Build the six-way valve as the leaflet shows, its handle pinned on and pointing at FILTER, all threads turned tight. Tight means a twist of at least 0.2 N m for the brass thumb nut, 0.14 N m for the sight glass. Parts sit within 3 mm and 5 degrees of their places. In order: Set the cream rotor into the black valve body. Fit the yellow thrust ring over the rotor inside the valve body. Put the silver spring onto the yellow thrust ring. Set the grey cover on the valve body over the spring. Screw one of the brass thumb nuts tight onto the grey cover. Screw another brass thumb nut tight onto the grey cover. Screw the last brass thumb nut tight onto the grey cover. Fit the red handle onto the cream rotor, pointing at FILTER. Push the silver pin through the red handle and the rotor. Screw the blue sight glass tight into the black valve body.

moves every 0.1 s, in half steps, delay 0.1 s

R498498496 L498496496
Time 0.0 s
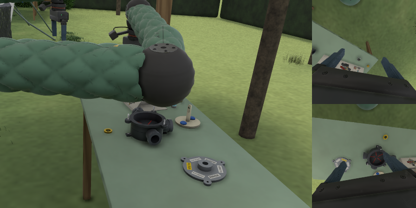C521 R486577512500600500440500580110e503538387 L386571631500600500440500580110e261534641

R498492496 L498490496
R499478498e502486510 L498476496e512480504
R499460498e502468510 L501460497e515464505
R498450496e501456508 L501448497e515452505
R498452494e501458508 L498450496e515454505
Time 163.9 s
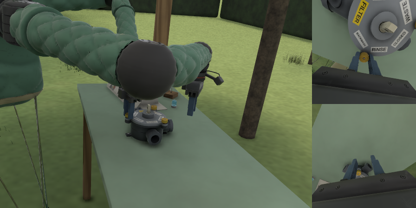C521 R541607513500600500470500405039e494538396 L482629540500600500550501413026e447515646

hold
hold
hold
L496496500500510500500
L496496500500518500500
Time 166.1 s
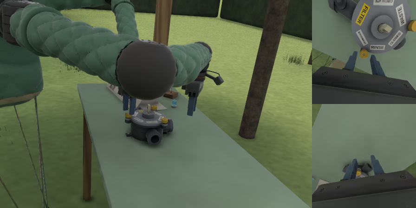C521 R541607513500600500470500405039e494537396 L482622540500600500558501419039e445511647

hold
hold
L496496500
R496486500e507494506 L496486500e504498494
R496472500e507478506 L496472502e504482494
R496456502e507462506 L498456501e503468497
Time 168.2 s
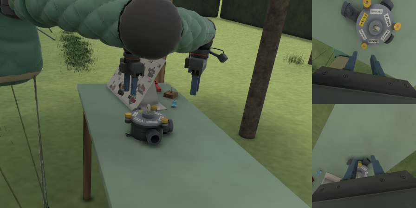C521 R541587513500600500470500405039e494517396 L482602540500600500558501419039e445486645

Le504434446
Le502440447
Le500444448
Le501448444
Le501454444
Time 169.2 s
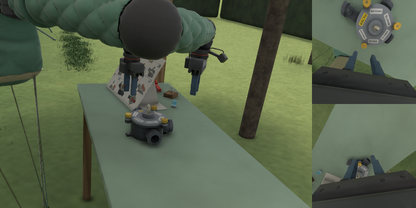C521 R541587512500600500470500405039e494517397 L482602540500600500558501419039e443456620

hold
hold
hold
L510496515500488500511e507530527
L527494534500474500500e506550562
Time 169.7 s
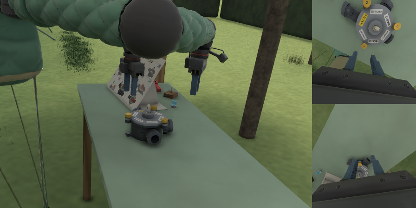C521 R541587513500600500470500405039e494517397 L483602541499600501561501420039e443457621

L552494563499454498500e504584606
L569496584499440498500e498592613
L580500601500428500500e493568585
L583500602500426500500e493536546
L581498594502428499500e496522528
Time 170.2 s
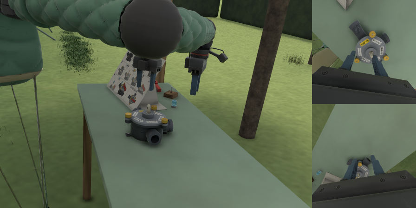C521 R541587513500600500470500405039e494517396 L501602563499600500593501463050e441471644

L582498596502426499500e498524522
L583498598502426499500e501528519
L583498598499428498500
L585498604499426498500e504562535
L581500603500428500500
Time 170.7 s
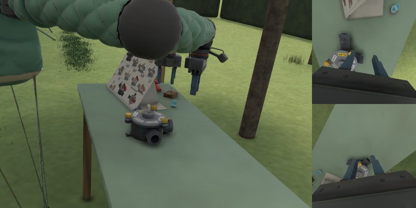C521 R541587512500600500470500405039e494517396 L523602588499600500596501528050e438476652

L574500608502426499500
L568498610502426499500e503562524
L555496614501428497500
L540498620501428497500e493562537
L524498628502426499500e488556539
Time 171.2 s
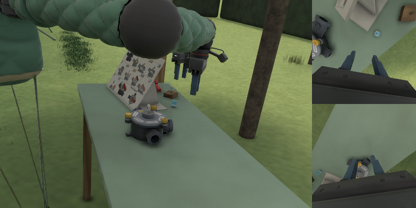C521 R541587513500600500470500405039e493517396 L540603618500600500558500582050e436487662

L508502631500426500500
L491498631501426497500e473540550
L475498629502428499500e464536556
L462500623500428500500e462536556
L456496626500426500500e453534560
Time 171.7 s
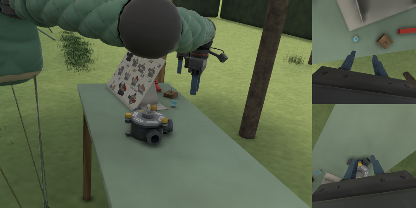C521 R541587513500600500470500405039e493517396 L538604651500600500495500600050e425493679

L449498624500426500500
L447498621502428499500
L448500622502426499500e453532549
L449500620500426500500e453532545
L447506621500428500500e463530537
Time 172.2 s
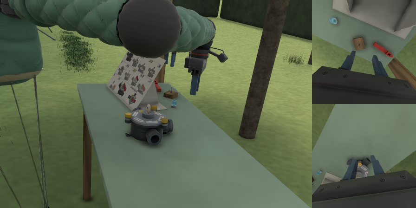C521 R541587513500600500470500405039e493517396 L525604683500600500434500575050e408496695

L449510620500428500500e464536534
L453530612500428500500e467556531
L454550605500426500500
L460576587500426500500
Re513500512 L472592565502430499500e505590502
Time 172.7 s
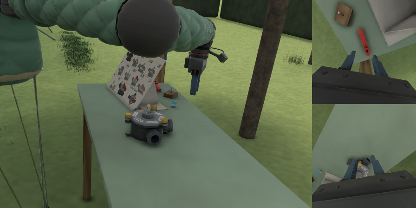C521 R541587513500600500470500405039e493517396 L514615712500600499402500517050e397506704

L482600540503438501500
L487592522500448500500
L493562509500464500500
L494536502502480499500
L497512499
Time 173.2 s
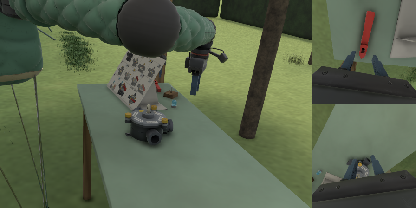C521 R541587513500600500470500405039e493517396 L511636718499600500403499477050e399521704

hold
hold
hold
L499508498
L501518497
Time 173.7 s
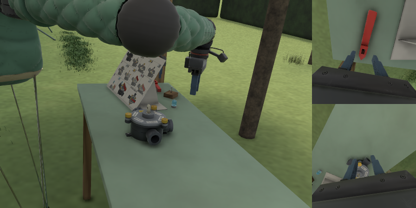C521 R541587513500600500470500405039e493517396 L511637718500600500403500476050e399521703

L501528497
L502532499499502498500e526540479
L499534498e526540479
L499528498e526538479
L499520498
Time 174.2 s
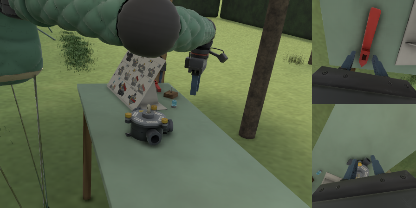C521 R541587513500600500470500405039e493517396 L512646717500600500403500477050e401527701

L498512501
L496506502
hold
hold
L496498500500500500460
L496498500500500500460
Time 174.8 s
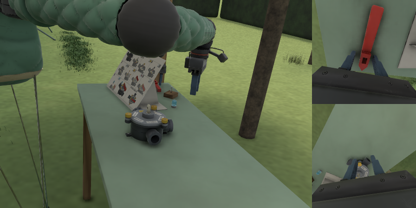C521 R541587513500600500470500405039e493517396 L512648717500600500403500477050e402529701

L497496499500500500460
L498496501500500500464
hold
hold
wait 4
L497480499
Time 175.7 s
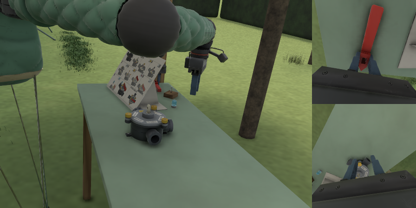C521 R541587513500600500470500405039e493517396 L512648717500600500403500477023e402529701

L500460494
L508430484e512472493
L517410467500498500500e520460490
L533408443e534458478
L548426420e550476464
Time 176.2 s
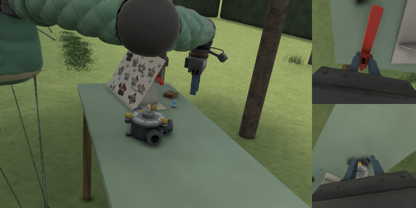C521 R541587513500600500470500405039e493517396 L516631711500600500403500476023e402518701

L560450402500498500500e568492451
L562472397e572506443
L565482394e576514437
L569482392499498498500e579516429
L564484392e578520427
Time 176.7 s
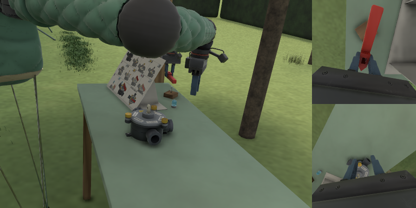C521 R541588513500600500470500405039e493517396 L534624684500600500403500475023e417514689

L563482390e580522420
L563484390500498500500e579530414
L563484388e575528409
L555484385499498498500e571528413
L545482382e561518417
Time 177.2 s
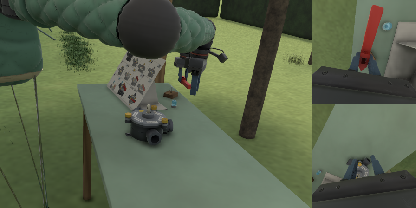C521 R541587513500600500470500405039e493517396 L551620655500600500404500473023e434515671

L528486377e553514424
L512484374500498500500e545508430
L495478375e535498443
L476480378e529494454
L458484381e519488466
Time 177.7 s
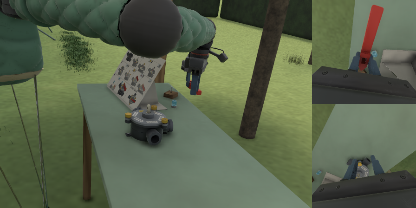C521 R541587513500600500470500405039e493517396 L553617622500600500404500472023e442510659

L444484384497498499500e514482475
L434484386e515474472
L428486391500498500500
L424482393500498500500
L423484395e514482471
